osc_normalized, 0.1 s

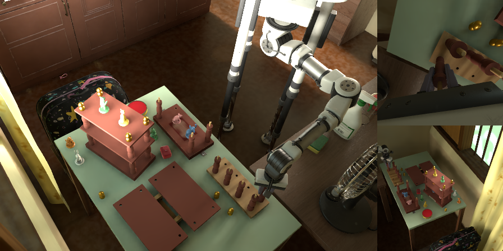R 768 129 88, 0 -1 -100, 16 -99 1, 24. Base. Camera 1466 -3 1276, -59 -17 -79, -33 94 5

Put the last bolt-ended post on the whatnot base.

[-0.002, -0.002, 0.050, 0.000, 0.000, 0.007, 0.99, 0.000, 0.000, 0.000]
